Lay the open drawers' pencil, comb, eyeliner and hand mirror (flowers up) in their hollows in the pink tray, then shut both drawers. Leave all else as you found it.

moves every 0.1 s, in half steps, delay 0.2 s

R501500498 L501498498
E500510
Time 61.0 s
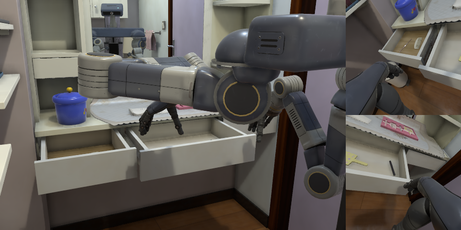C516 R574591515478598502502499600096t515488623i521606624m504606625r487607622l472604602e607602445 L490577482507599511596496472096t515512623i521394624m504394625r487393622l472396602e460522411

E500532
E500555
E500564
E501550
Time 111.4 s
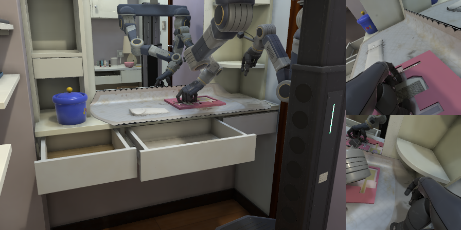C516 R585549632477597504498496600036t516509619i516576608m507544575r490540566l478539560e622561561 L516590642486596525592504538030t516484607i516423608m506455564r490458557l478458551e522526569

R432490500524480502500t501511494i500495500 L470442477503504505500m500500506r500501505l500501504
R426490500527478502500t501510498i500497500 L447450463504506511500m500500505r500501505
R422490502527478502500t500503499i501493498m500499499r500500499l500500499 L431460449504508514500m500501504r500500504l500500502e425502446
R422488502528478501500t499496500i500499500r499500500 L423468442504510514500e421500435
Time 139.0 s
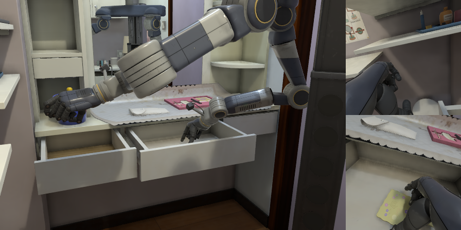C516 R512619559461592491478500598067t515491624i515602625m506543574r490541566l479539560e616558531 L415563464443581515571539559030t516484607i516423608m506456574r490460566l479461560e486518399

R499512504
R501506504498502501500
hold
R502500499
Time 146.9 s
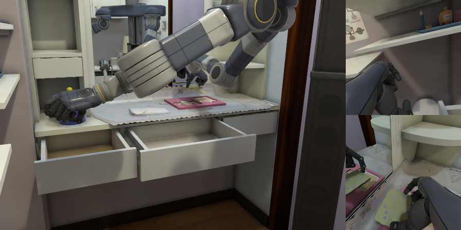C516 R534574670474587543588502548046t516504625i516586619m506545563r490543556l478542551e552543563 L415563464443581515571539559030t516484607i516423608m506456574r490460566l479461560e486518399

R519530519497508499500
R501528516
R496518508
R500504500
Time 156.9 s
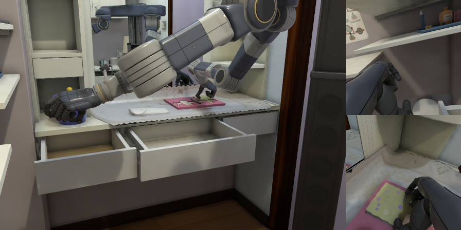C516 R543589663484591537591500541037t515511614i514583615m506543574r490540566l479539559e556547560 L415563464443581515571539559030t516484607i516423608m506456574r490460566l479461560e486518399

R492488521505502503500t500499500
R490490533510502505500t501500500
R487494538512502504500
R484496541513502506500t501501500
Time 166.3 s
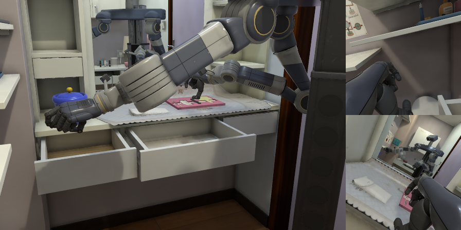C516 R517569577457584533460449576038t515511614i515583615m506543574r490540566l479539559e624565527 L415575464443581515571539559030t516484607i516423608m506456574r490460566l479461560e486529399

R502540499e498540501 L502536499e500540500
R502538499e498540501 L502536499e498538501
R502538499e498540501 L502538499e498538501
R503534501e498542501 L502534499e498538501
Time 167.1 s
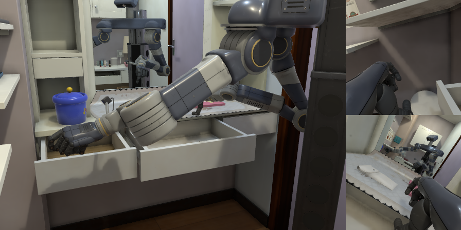C516 R517584577457584533460449576038t515511614i515583615m506543574r490540566l479539559e623582527 L415590464443581515571539559030t516484607i516423608m506456574r490460566l479461560e486544399

L503500501
hold
R503498501t500502497i500497495 L503496501t500498499i500502499
R504484499t501505493i501495493 L503476501t501495499i501504499
R504468492502498499500i501495494 L504452501i501505500
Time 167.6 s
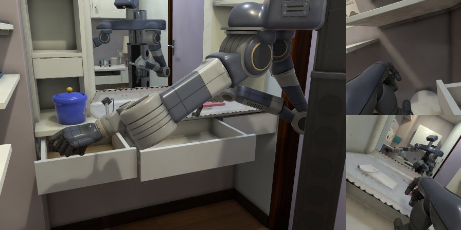C516 R517584577457584533460449576037t515511614i515583615m506543574r490540566l479539559e623581527 L415590463443581515571539559030t516484607i516423608m506456574r490460566l479461560e486544399

R503472472506492498500t501504495i501495497 L511446503496508501500t501496500i501505500e495468485
R503486451507488496500t501504498i501496499 L520454510492520501500t500497500i500505500
R504502436510484492500t500505499i500495500 L526476517491528499500i500505500
R503512427512480492500t500505500i500495500 L531496517489532499500t500498500i500505500
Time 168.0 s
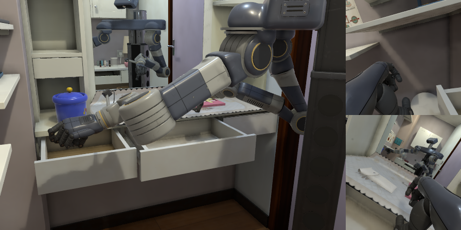C516 R517578571457584534455448572027t516517607i517575607m506543574r490540566l479539559e624581528 L418579465444581516575540553021t517478606i517429607m506456574r490460566l479461560e486538396

R505516425511478490500i500495500 L532506519490532501500t501497500i501505500
R507518424511478490500t501502500i501495500 L532510519490532501500t501497500i501505500e510478478
R509518425512480492500t501502500i501495500 L532512521490534501500t500496500i500505500e510476478
R511520425512480492500i501495500 L535512522490534503500t500496500i500505500e510478480
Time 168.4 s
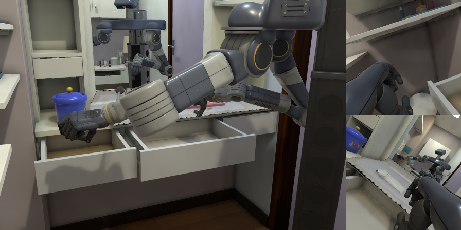C516 R518581557458583535442445561020t516522607i517570608m506543574r490540566l479539559e630577533 L423580469448583522584543533015t517475606i518435608m506456574r490460566l479461560e488534390

R514520426511480490500t500503500i500495500 L535512522490534503500t500496500i500505500
R516522427510480491500t500504500i500495500 L535514524492534502500t500496500i500505500
R518522427510480491500t500504500i500495500 L537516528493534504500t500496500i500505500
R521524428510480491500t501504500i501495500e493504523 L539516529493534504500t500496500i500505500e504490492
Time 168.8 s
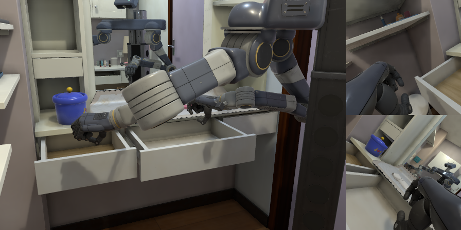C516 R521586538458583536429445544013t517526607i518563608m506543574r490540566l479539559e633575538 L432583475454584529588547504006t517470606i518442608m506456574r490460566l479461560e491530387

R521530430510482492500t501504500i501495500e490506520 L542516531493534504500t500496500i500505500e503490495
R521536434510484492500t501504500i501495500e488504514 L542518532494534506500t500496500i500505500e503498497
R519544441508486493500t500504500i500495500 L543520534494534506500t500496500i500503500
R517554448506486494500t500504500i500495500 L541522535496532506500t500496500
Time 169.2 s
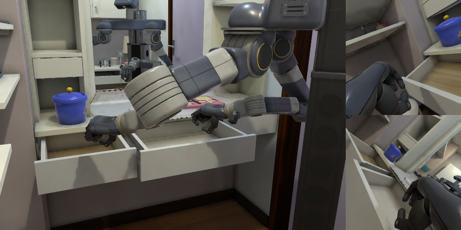C516 R525592522458583537421447529005t518531607i519557608m506543574r490540566l479539559e631576542 L440587482459584536584550478000t517465607i519447608m506457574r490460566l479461560e491529385

R514564460504488494500t500504500i501495500 L543532536496532508500t500497500
R510570472503492497500t500504500 L543542534496534508500t500496500e509534503
R507572483501496497500t500504500i500498500 L537562530496530508500t500495499i500501499e515550506
R505572490501498497500t500504500 L531582524498524507500t501499498i501502498e526570508
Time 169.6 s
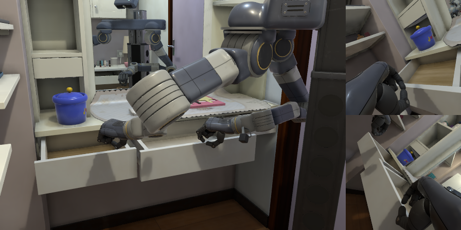C516 R528606513458583538417448520000t518535607i520551608m506543574r490540566l479539559e629577543 L450595490465583542573553456000t517461607i519448608m506457574r490460566l479461560e493534386

R504570494t500505500 L521590514499516504500t501498498i501504498m500500498r500500498l500499498e533576512
R503566497t500505499 L512592504m500500497r500500497l500500497e534570514
R502560499t500502498i500498498 L506586500500502500500t500498499i500503499m500500497r500500497e531560517
R502554499t500502498i501497498m500500498r500501498l500500498 L504576499m500500497r500500497l500500498e521548520
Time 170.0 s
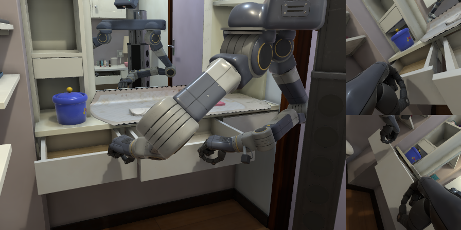C516 R528620512458583538416449519000t518539607i519551609m506543574r490540566l479539559e627578543 L454612493467583545565555447000t518460606i520449608m506456573r490460565l479461559e499549388

R502550499m500500497r500500497 L503566497m500500497r500499498l500499498
R502544499m500500497r500500497l500500497 L504558499r500499498
R502526499m500500497r500500497 L502534499
Rl500501498 L502510499
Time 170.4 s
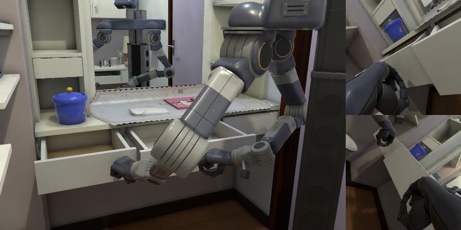C516 R528633511458583538416449519000t517540606i520551608m506543571r490540563l479539557e624580542 L455630493468583546565554447000t517461606i519449608m507456569r490459561l479460556e502558393

Rm500500498r500501498 Li500502499
Lt500498499
L500498500
Li500501499
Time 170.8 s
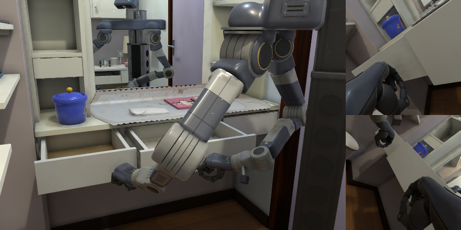C516 R528634511458583538416449519000t517540606i520551608m506543568r490541561l478540555e623580542 L455632493468583546565555447000t517461606i519449608m507456569r490459561l479460555e502559394

R500500506 L497498505
R496498520 L493496517
R490498533501500502500i500498499 L490496528t501499499
R485498543 L487496536501500502500
R483498552501500502500t500501499 L485494543
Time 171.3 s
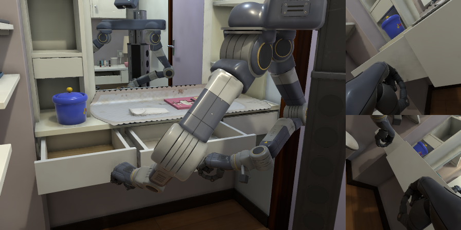C516 R527634514458583538416449519000t517540606i520551608m506543568r490541561l478540555e625579543 L454631496468583546565554447000t517461606i519449608m507456569r490459561l479460555e501560396

R480496561 L482492548503500501500
R475496571501500502500 L478492556t500498499
R476496573501500502500 L476492561501500502500
R476496573501500502500 L474492563501500502500
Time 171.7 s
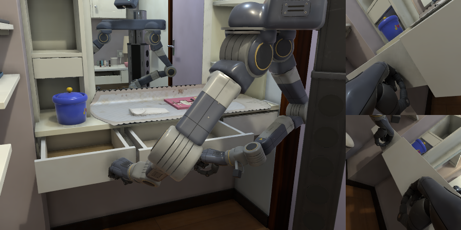C516 R523634526458582538416448518000t517539606i519551608m506543568r490541561l479540555e629577543 L449630505467582547564556448000t518461606i519450607m507456568r490459561l479460555e499564404

R476494575501500502500 L476492563503500501500
R474494576501500504500 L476492561e474504557
R474496576 L474492561501498502500e473500559
R476496573501502502500 L474490561501498504500e478498560
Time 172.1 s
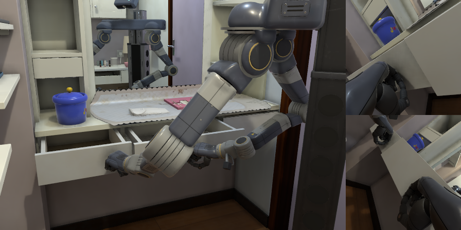C516 R516633544456581539417447517000t517539606i519551608m506543568r490541561l479540555e630577543 L443629520467581548564557448000t518461606i519450608m507456568r490459561l479460555e494566416

R476496573 L476490556
R477496571501500502500 L478492554501500502500
R479496566 L481494551t500499499
R480496559501500502500 L481494546503500501500
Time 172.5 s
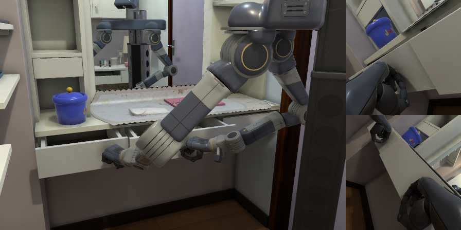C516 R511632557456580540418446517000t517539606i519551608m506543568r490541561l479540555e628578542 L438628532465580548563558449000t518461606i519450608m507456568r490459561l479460555e489565429

R482496554 L482494542
R485496549501500502500 L485494539
R485498545 L486494534501500502500
R487498538501500502500 L488494529
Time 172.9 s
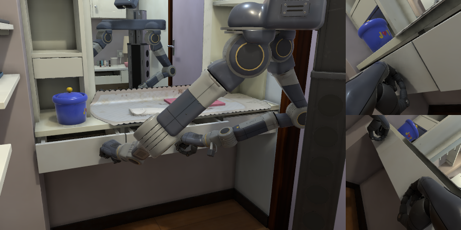C516 R506632571455579541418445517000t517539606i519551608m506543568r490541561l479540555e624580540 L433627543465579550563559450000t517462606i519450607m507456568r490459561l479460555e487564439

R490498533 L490494527
R490498528 L491496524
R493498523 L492496520t500498499
R495498516 L496496512
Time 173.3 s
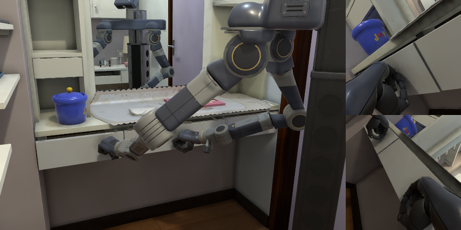C516 R503632579454579541419444517000t517539606i519551608m506543568r490541561l479540555e621582540 L430626549464579550563560450000t517462606i519450607m507456568r490459561l479460555e487563447

Rt500502499 L499498504
hold
hold
hold
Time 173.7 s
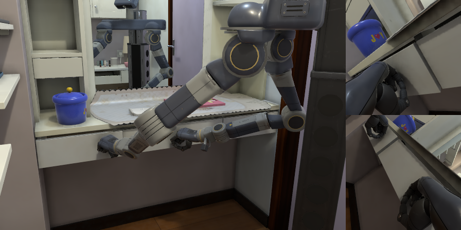C516 R502632581454579541419444517000t517539606i519551608m506543568r490541561l478540555e620582540 L429626551464579550563560450000t517461606i519449608m507456568r490459561l479460555e487562449

L500498500
hold
R499498498
hold
R499498498
hold
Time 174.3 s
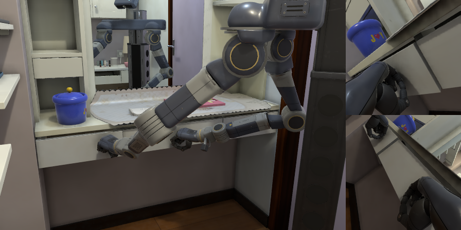C516 R502631581454579541419444517000t517539606i519551608m506543568r490541561l478540555e619582540 L429626551464579550563560450000t517461606i519449608m507456568r490459561l479460555e487562449

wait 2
R501498502 L501498502
R497498505t500503499 L500498506t500498500
R496500508 L498498507t500497500i500502499
R499500509t500502499 L496500508
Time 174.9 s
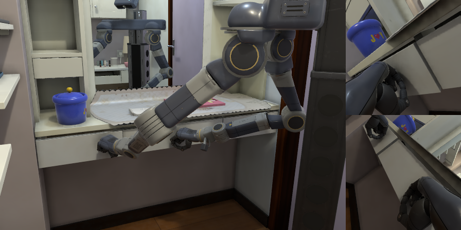C516 R501631582454579541419444517000t517539606i519551608m506543568r490541561l479540555e619583539 L429626552464579550563560450000t517461606i519449608m507456568r490459561l479460555e487562450

R499498511 L496500508
R500500500 L502498499t501498499
R502500499 L503498495
hold
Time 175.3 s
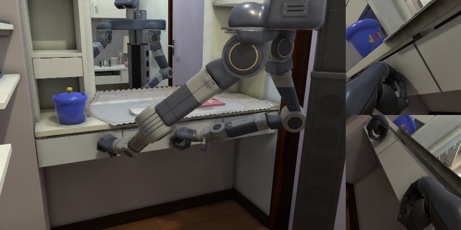C516 R501631582454578542419444516000t517539606i519551608m506543568r490541560l479540554e619583540 L429626553464579550562560450000t517461606i519449608m507456568r490459561l479460555e487561451

hold
Li500501499
Lt500499499
hold
R507496489t500499500i500502500 L506494487t500502500i500498500
R516488472t499489503i498514502m500500502r500500502l500500502 L515488468t498511503i498486502m500500502r500500502l500500502
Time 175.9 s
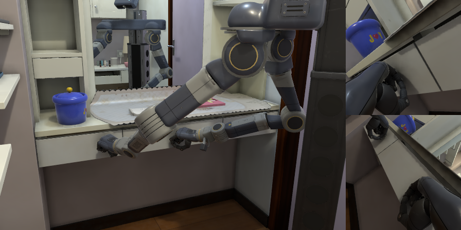C516 R501631582454579541419444517000t517539606i519551608m506543568r490541561l479540555e619583539 L429626552464579550563560450000t517461606i519449608m507456568r490459561l479460555e487562451

R522482453t497479503i496525502m500501504r500498503l501498503 L520482453t498521503i497475502l500500503
R524480444t498478502i496525501r500498504 L524478446t498522502i497475501m500500502
R524480444t500487499m500500504r500499503l500499502 L524478446t500513499m500500504r500500502l500500502
R523482448t501493499 L523480448t500506499i499494499e508504434
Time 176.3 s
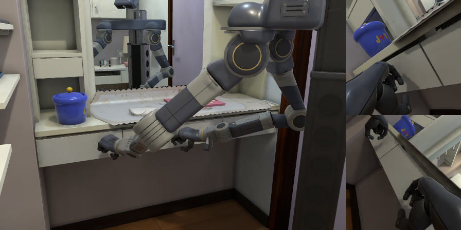C516 R506627572454579541419444517028t515518609i516577610m506544572r490539564l479538558e625580539 L433622542464579550563560450028t515482609i516423610m507456571r490459563l478460558e487564437

R521484455t501498499i500501499r500501501 L520484453i499499500r500500502e507500445
R517486461t500499500r500501501l500501501 L519486460i500501500r500500502l501501501e508498453
R512490473 L512490473e506498468
R506496487 L504494488e502498487
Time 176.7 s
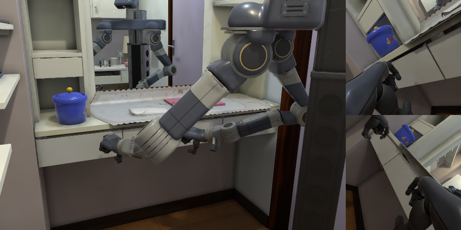C516 R510624563454579541419444517032t516515608i516579609m506543574r490540566l479539559e630577540 L437619533464579550562560450032t515486608i515420609m507457574r490459565l478460559e490565424

Le499500498
hold
hold
L502498499
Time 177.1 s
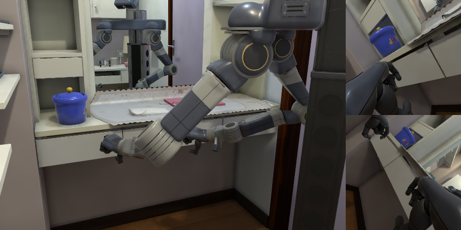C516 R510624562454579541419444517032t516515608i516579609m506543574r490540566l478539559e631577540 L437618532464579550563560450032t515486608i516421609m507457574r490459566l479461560e490565423

hold
hold
hold
hold
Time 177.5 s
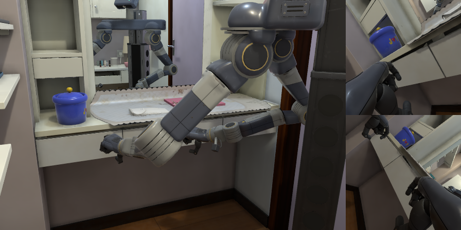C516 R510624562454579541419444517032t516515608i516579609m506543574r490540566l478539559e631577540 L437618532464579550563560450032t515486608i516421609m507457574r490459566l479461560e490565423

hold
hold
hold
hold
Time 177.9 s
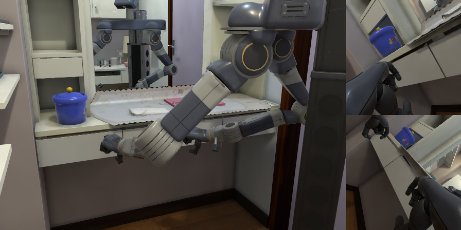C516 R510624562454579541419444517032t516515608i516579609m506543574r490540566l478539559e631577540 L437618532464579550563560450032t515486608i516421609m507457574r490459566l479461560e490565423

done
